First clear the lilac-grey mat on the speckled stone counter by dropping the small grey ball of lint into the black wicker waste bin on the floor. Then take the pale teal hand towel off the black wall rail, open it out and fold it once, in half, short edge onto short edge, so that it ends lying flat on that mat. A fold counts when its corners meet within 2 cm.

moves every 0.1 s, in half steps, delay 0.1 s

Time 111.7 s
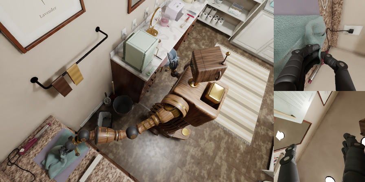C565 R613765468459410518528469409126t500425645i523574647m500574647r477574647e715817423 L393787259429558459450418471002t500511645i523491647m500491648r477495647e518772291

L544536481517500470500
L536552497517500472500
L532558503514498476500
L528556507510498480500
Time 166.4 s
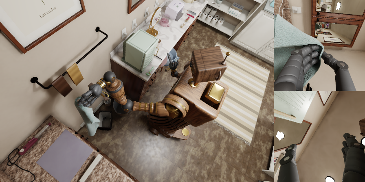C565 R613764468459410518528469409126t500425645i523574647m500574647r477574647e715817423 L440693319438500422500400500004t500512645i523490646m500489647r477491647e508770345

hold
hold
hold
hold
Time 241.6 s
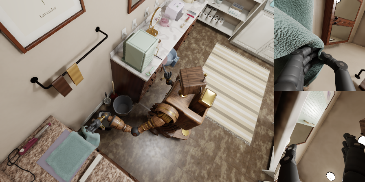C565 R613812468459410518528469409126t500425645i523574647m500574647r477574647e716866424 L425813301448450431530414540003t500509644i523492646m500489647r477492646e533856307

R502456500e500458500 L502456500e500458500
R502456498e500458500 L502456500e500458498
R500458498e500458498 L500460500e500460500
R500464500e498460498 L500464500e500460500
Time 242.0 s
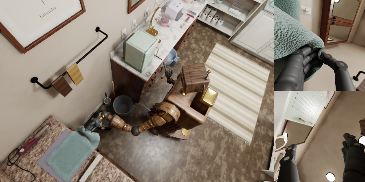C565 R613802468459410518528469409126t500425645i523574647m500574647r477574647e716856424 L425804301448450431530414540003t500509644i523492646m500489647r477492646e533847307

R500472500e496460494 L500470500e502462502
R500480500e498472494 L500480500e502472502
R500490500e500486498 L500490500
hold
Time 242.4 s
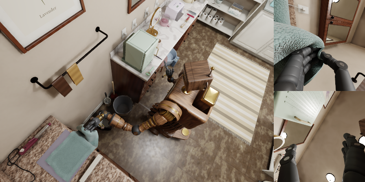C565 R613796468459410518528469409126t500425645i523574647m500574647r477574647e715848422 L425798300449449431530414540003t500509644i523492646m500489647r477492646e533839307

hold
hold
hold
hold
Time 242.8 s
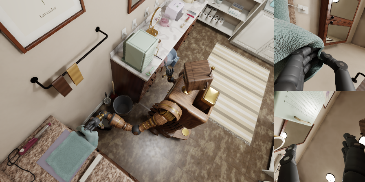C565 R613796468459410518528469409126t500425645i523574647m500574647r477574647e715848423 L425798301448450431530414540003t500509644i523492646m500489647r477492646e533839307

hold
hold
hold
hold
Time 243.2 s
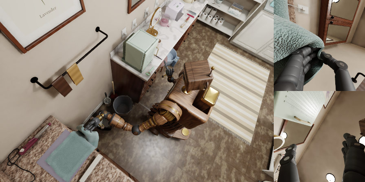C565 R613796468459410518528469409126t500425645i523574647m500574647r477574647e715848423 L425797301448450431530414540003t500509644i523492646m500489647r477492646e533839307

hold
hold
hold
hold
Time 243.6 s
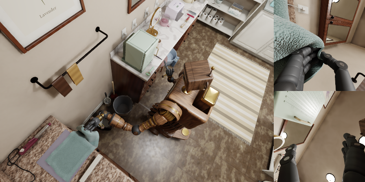C565 R613796468459410518528469409126t500425645i523574647m500574647r477574647e715848423 L425797301448450431530414540003t500509644i523492646m500489647r477492646e533839307

hold
hold
hold
hold
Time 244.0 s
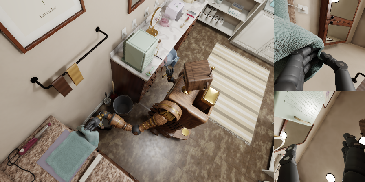C565 R613796468459410518528469409126t500425645i523574647m500574647r477574647e715848423 L425797301448450431530414540003t500509644i523492646m500489647r477492646e533839307

hold
hold
hold
hold
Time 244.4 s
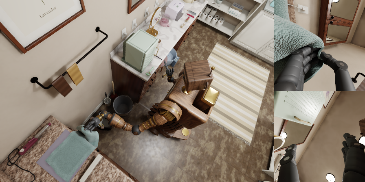C565 R613796468459410518528469409126t500425645i523574647m500574647r477574647e715848423 L425797301448450431530414540003t500509644i523492646m500489647r477492646e533839307

hold
hold
hold
L500498498502500498500
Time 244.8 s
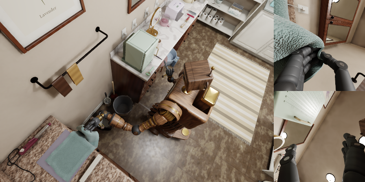C565 R613796468459410518528469409126t500425645i523574647m500574647r477574647e715848423 L425797301448450431530414540003t500509644i523492646m500489647r477492646e533839307

L494494490510494494500
L486490480520490488500
L482488476526488484500
L483486472528488485500
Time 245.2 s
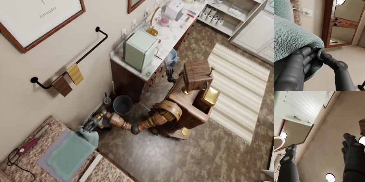C565 R613796468459410518528469409126t500425645i523574647m500574647r477574647e715848422 L423796297449460424523408533003t500509644i523492646m500489647r477492646e531837309

L479488468528488485500
L477488466528488483500
L477490466526490482500
L475492464524492484500
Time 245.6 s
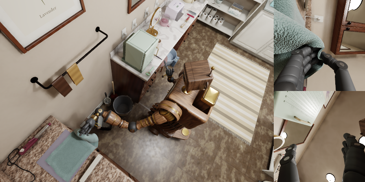C565 R613796468459410518528469409126t500425645i523574647m500574647r477574647e715848422 L418794290453483413509401514003t500509644i523492646m500489647r477492646e524830313

L473496461522492486500
R500498500 L473500459520492488500
L473502459518494490500
L473500459516496492500
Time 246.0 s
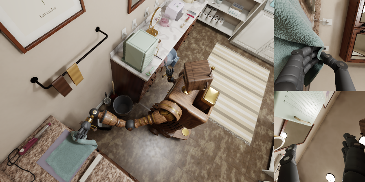C565 R613796468459410518528469409126t500425645i523574647m500574647r477574647e715848422 L412795282458502409499400498003t500509644i523492646m500489647r477492646e517821315

L475500462514496494500
L475500464512496494500
L477502468512496494500
L482500474510496496500
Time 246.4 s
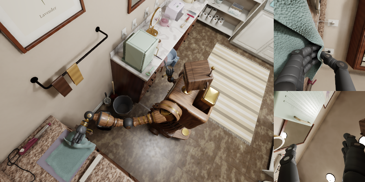C565 R613796468459410518528469409126t500425645i523574647m500574647r477574647e715848423 L407795273462513409495401488003t500509644i523492646m500489647r477492646e512812317

L490500486506498498500
hold
hold
hold
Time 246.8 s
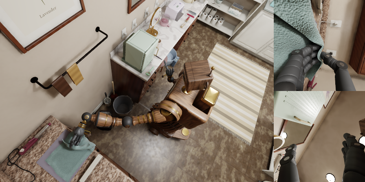C565 R613796468459410518528469409126t500425645i523574647m500574647r477574647e715848423 L405796271463518409493402484003t500509644i523492646m500489647r477492646e509806319

L500498500
hold
hold
hold
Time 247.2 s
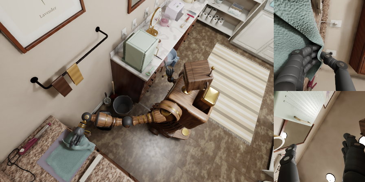C565 R613796468459410518528469409126t500425645i523574647m500574647r477574647e715848423 L405796271463517409493402484003t500509644i523492646m500489647r477492646e509806319

hold
L492502490500502500500
L484504478500504500500
L481504468500506500500
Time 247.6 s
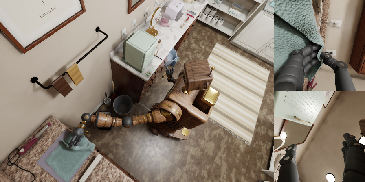C565 R613796468459410518528469409126t500425645i523574647m500574647r477574647e715848423 L404796269462517409493402484003t500509644i523492646m500489647r477492646e509805319

L479504466502508500500
L479504464502510500500
L479504464500512500500
L477502466500514500500
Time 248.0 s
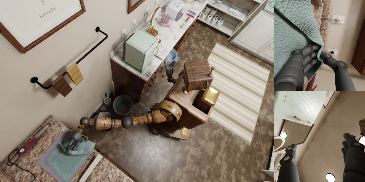C565 R613796468459410518528469409126t500425645i523574647m500574647r477574647e715848423 L399797262457518412492402484003t500509644i523492646m500489647r477492646e508802316

L477502464500514500500
L479502468498516500500
L482502474498514500500
L490500484500510500500
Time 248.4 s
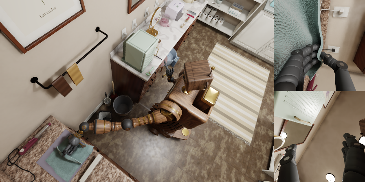C565 R613796468459410518528469409126t500425645i523574647m500574647r477574647e715848423 L394798255448518417490402485003t500509644i523492646m500489647r477492646e509799312

hold
L500500500
hold
hold
